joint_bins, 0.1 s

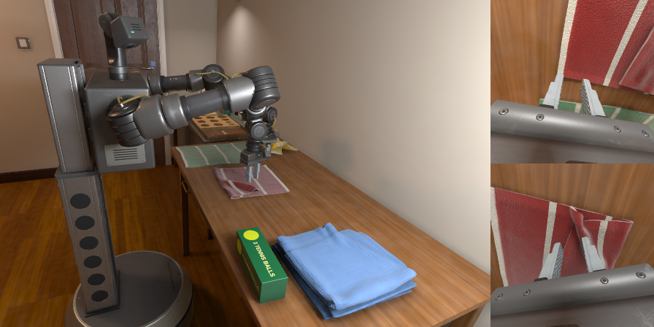R joints 110 15 -123 103 -59 12 63, 513 -139 822, 0 0 -100, -92 -39 0, 33. L joints 103 -10 -134 50 -60 38 -118, 650 51 826, 0 0 -100, -100 5 0, 30. Torso joints 621. Base. Camera 64 -1092 1353, 36 84 -41, 93 -37 6

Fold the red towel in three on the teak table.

125 127 128 132 129 122 125 76 128 128 128 128 128 128 128 70 128 128 128 128
